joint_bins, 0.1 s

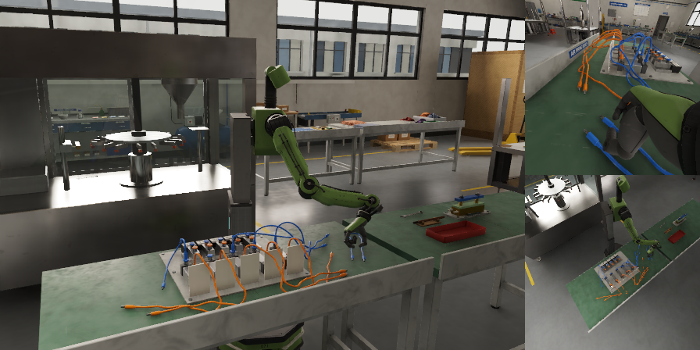R joints 16 37 63 -110 163, 346 -577 888, 5 -44 -90, -100 -9 -1, 9, tips 17 30 106, 18 64 108, 6 43 74, -10 40 66. Torso joints 819. Base. Camera -295 -2185 1629, 14 96 -24, 99 -14 1

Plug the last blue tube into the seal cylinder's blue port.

131 127 121 128 132 24 128 128 128 128 128 128 128 128 128 128 128 128 128 128 128 128
